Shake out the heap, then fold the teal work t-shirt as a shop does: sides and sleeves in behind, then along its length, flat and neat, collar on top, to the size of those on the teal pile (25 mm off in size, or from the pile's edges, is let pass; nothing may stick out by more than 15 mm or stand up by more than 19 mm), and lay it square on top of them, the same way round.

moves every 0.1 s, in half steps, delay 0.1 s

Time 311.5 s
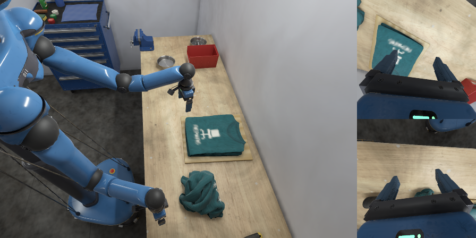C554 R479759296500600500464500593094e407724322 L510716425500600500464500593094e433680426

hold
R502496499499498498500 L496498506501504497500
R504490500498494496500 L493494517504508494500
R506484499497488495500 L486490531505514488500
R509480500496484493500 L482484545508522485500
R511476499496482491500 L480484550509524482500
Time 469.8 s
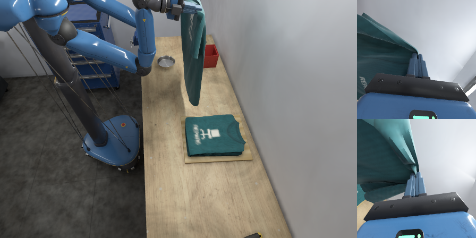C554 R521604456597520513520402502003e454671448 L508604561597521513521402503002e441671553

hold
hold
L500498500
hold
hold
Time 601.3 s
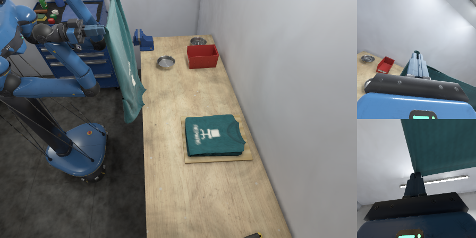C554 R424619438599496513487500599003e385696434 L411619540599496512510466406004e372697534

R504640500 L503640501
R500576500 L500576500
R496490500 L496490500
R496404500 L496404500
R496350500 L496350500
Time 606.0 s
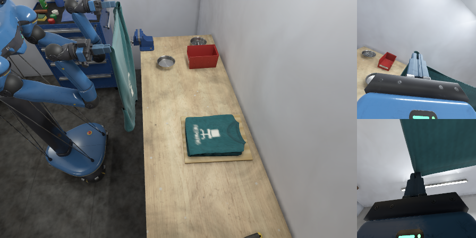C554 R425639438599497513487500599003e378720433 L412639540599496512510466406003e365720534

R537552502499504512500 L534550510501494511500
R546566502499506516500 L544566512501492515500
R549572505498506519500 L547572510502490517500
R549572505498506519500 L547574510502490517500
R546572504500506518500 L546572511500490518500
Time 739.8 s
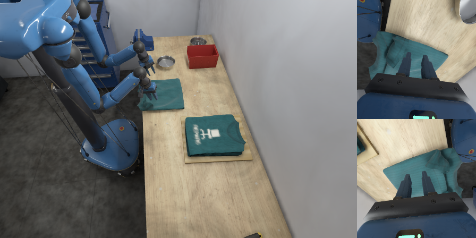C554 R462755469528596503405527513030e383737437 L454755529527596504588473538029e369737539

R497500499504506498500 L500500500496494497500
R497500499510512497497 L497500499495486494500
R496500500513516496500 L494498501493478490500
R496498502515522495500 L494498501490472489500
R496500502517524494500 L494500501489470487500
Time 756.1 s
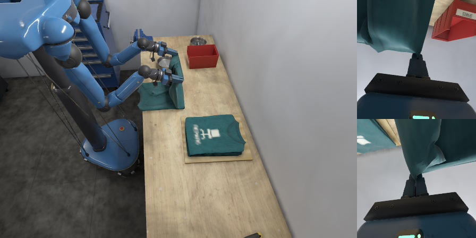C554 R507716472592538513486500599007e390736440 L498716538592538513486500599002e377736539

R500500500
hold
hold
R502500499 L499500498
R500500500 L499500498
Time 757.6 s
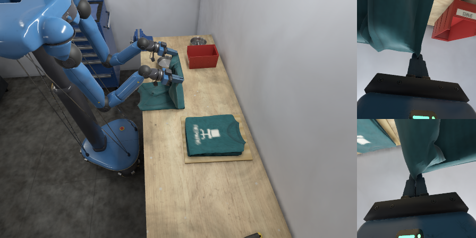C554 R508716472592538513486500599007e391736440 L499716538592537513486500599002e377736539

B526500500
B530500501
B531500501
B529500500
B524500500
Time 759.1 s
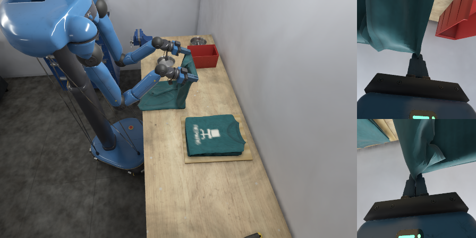C554 R531716476592538513486500599007e413736443 L521716541592538513486500599002e399736542

hold
hold
hold
R500498500 L500498500
Re508512503 Le508512498
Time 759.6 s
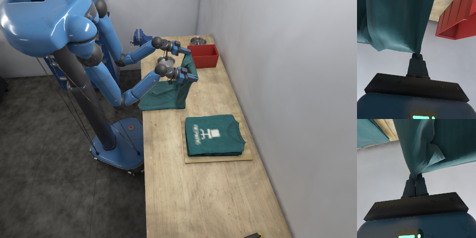C554 R530716476592538513486500599007e413736443 L521716541592538513486500599002e399736542

Re512520505 Le513518498
Re514522506 Le514522497
Re517522507 Le517522498
Re520526508 L500498500e521526497
R500498500e522528509 Le523528498
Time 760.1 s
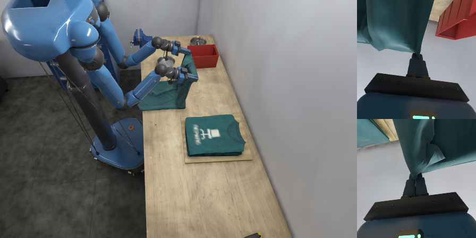C554 R530716476592538513486500599007e416741444 L521716541592538513486500599002e402740542

Re525530510 Le525530497
Re528532511 Le528532498
Re530532512 Le531532496
Re530532512 Le531532496
Re530530512 Le531530496
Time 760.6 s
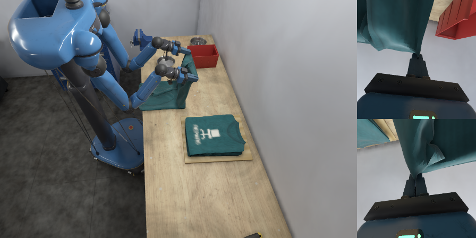C554 R530716476592538513486500599007e423749447 L521716541592538513486500599002e409749541

Re530528512 Le531528496
Re530528512 Le531526496
Re533526513 Le533526495
Re533526513 Le534526497
Re533526513 Le534526497
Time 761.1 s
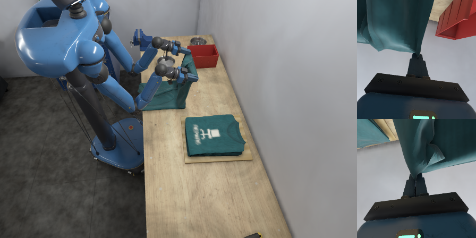C554 R530716476592538513486500599007e431757450 L521716541592538513486500599002e418757540

Re530522512 Le530522497
R500500500e524516508 L500500500e525516497
Re519512506 Le519512498
Re513510505 Le514510497
hold
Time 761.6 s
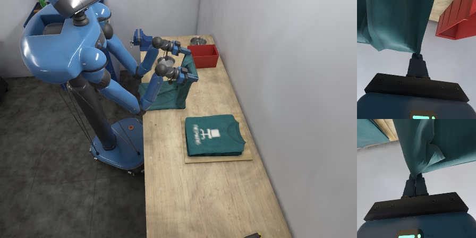C554 R530716476592538513486500599007e439763453 L521716541592538513486500599002e427763539

hold
hold
hold
hold
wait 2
R513504500 L512504503
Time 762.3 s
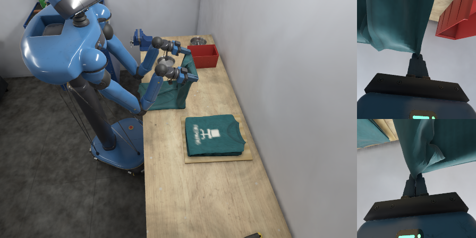C554 R530716476592538513486500599007e439763453 L521716541592538513486500599002e427763539

R528506502499500503500 L529508504499500503500
R544512503500500504500 L544512503500500504500
R555518504498500505500 L555518504501500506500
R557522503498500505500 L559522507498500505500
R554524505500500504500 L556524506498500505500
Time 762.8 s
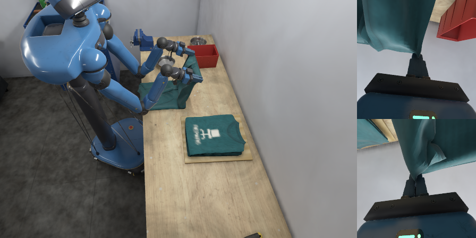C554 R539719477590541513486500599007e444761454 L530719542590541513486500599002e431760539

R550526507500500504500 L552526506500500504500
R549528505498502505500 L549528505500500504500
R546532504499502507500 L547534506499500507500
R545538505499500507500 L546538507499500507500
R545544505499500507500 L543542506499502507500
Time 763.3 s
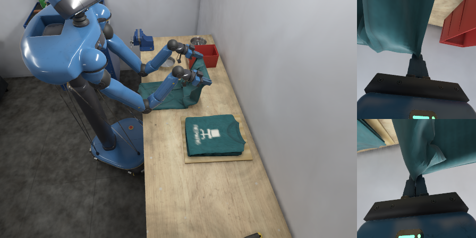C554 R554727478588546512487500599007e449757454 L545727544588546513486500599002e437756540

R543546506499500507500 L540546505499502507500
R540546505499500507500 L540546505499500507500
R540548505498500505500 L540548505499500507500
R540548505499500507500 L540548505499500507500
R540548505499500507500 L541546507499500507500
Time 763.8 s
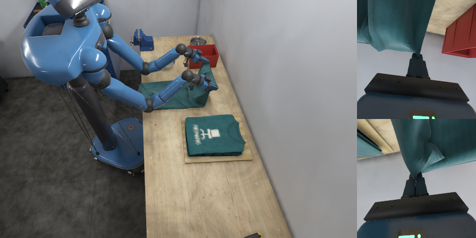C554 R566740480585552511487500599007e453755454 L557740545584552512486500599002e441753541

R539546503499500507500 L540546505499500507500
R539546503499500507500 L540546505499500507500
R539546503500500509500 L538548504499500507500
R538546506500498509500 L538546504499500507500
R537546507497498508500 L538548504498500510500
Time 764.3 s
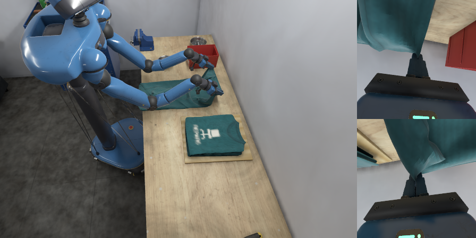C554 R578753481580558511487500599007e459749455 L568753547581558511486500599002e447748542

R536548505497500508500 L538548506498500510500
R538548504499500507500 L538546506499500507500
R538548504499500507500 L538546504499500507500
R536548505499500507500 L538548504499500507500
R536546505499500507500 L536546505499500507500
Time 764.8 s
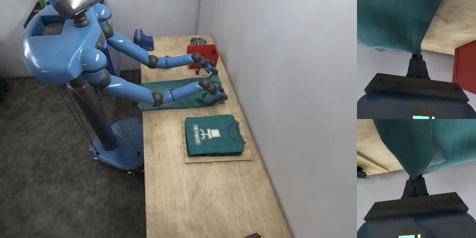C554 R589768482575565510486500599007e469738456 L580768548575565511486500599002e458735543

R529538504499500507500 L527538505
R519526502 L520526504500500504500e530452503
R507512501 L508512503e519472502
hold
R500496500500500500500 L497498499
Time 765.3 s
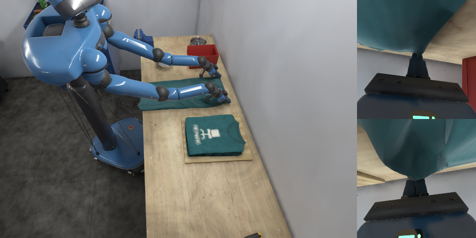C554 R595776483573568510486500599007e475731457 L586776549572568510486500599002e464725544

hold
hold
hold
R507500501 L503500501
R512498503 L504500500
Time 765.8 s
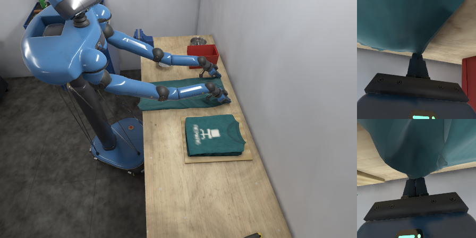C554 R595776483573568510486500599007e475730457 L586776549572568510486500599002e464725544

R516498501
R514502502500500500512 L503500501500502500512
L503500501
hold
hold
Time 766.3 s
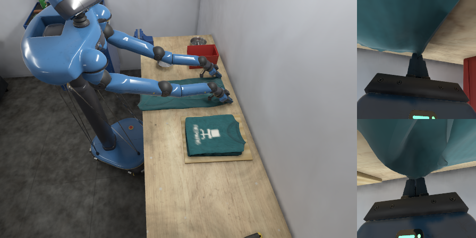C554 R599776484573568510486500599007e480721458 L587776549572568510487500599002e466721544

hold
R500498500
hold
hold
hold
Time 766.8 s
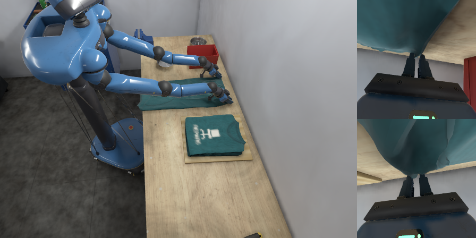C554 R599776484573568510486500599019e480720458 L587776549572568510487500599014e466721544

hold
R499498498500500500503 L500498500500500500503
hold
hold
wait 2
R498490501 L499490498
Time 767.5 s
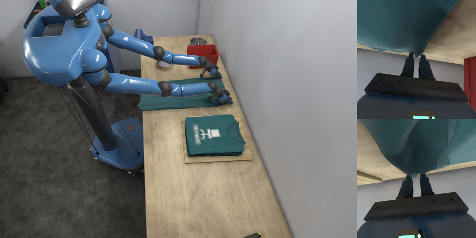C554 R599776484572568510486500599022e480721458 L587776549572569510487500599017e466721544

R498478501 L497478499
R496466502 L496468500
R494462501 L494462501
R495474498 L496472500
hold
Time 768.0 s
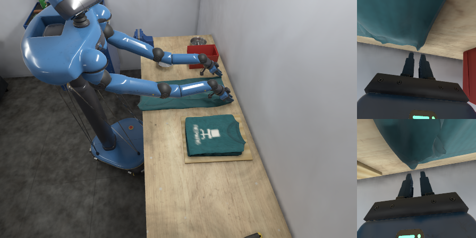C554 R598769484573568510486500599022e478725458 L586769549572568510487500599017e464725544

hold
L500500500
hold
hold
hold
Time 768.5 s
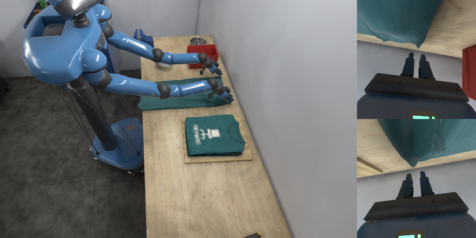C554 R598769483572568510486500599022e478725458 L586769549572569510487500599017e464726544

hold
R500498500
hold
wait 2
R486484498499500503497 L490484498499498503500
R470466497499500507493 L478468495498498505497
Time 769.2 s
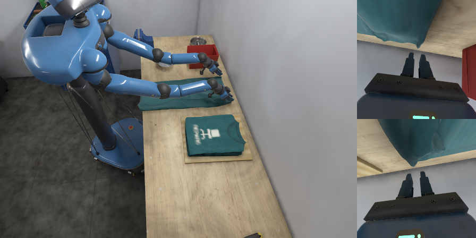C554 R598769484572568510486500599022e478725458 L586769549572568510487500599017e464726544

R449454496500500509500 L461454492497500508500
R433450495499500512491 L446450489499500512500
R422458496498500514500 L433458486498500514500
R417468494498500514500 L426470485498500514497
R412478494498500514500 L419478484498500514500
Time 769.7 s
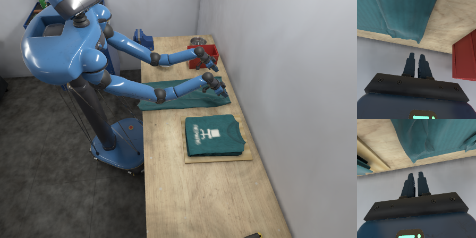C554 R583757482566575509486500599013e471737457 L574758547566574509486500599014e458735543

R410482493498500514497 L411482481498500514500
R408486494499500516500 L405488479499500516500
R405492493499500516500 L404494480499500516500
R407498492498500514500 L406500481498500514500
R409504491497500512500 L411506481499500512497
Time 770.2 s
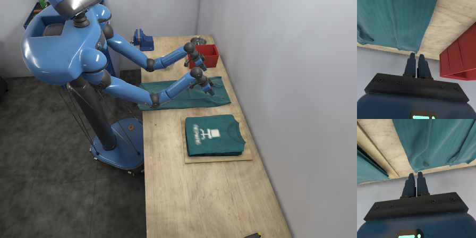C554 R558753480556583508486499599010e461748456 L550753542556582508486500599011e449746541

R409512491496500511500 L413512482499500512500
R410516493498500510503 L412516483499500512500
R410522493499500512500 L412522483499500512500
R413526491499500512497 L413526482498500510500
R429524492498500510500 L430526485497500508500
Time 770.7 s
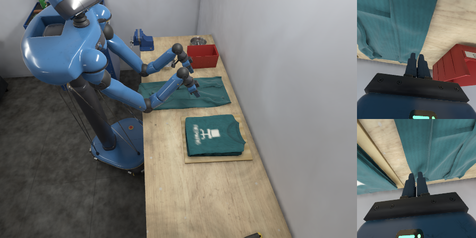C554 R534756478548588507486500599013e449758455 L526756537548588507486500599006e437757539

R448520494 L450520489499500507500
R472512498 L475512494
hold
L500502500
hold
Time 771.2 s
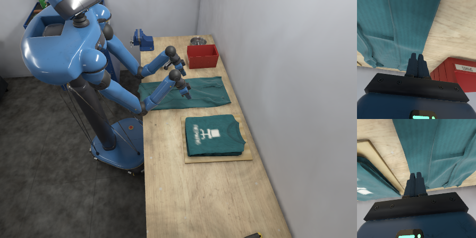C554 R522760477544590506486500599004e442763453 L514760534544590506486500599006e430762538

hold
hold
hold
R500524500 L499524498500500500503
R501550502501500502495 L501548497500500500494
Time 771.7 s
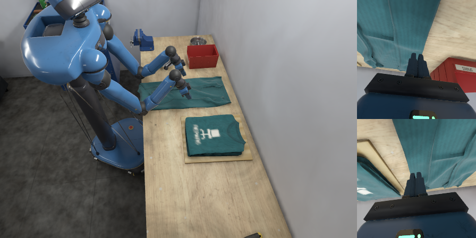C554 R522760477544590506486500599004e442763453 L514761535544590506486500599006e430762538

R499558503 L500556496
R499552503 L500552496
R498542501 L501540497
R500528500 L500528500
R500522500 L500522500
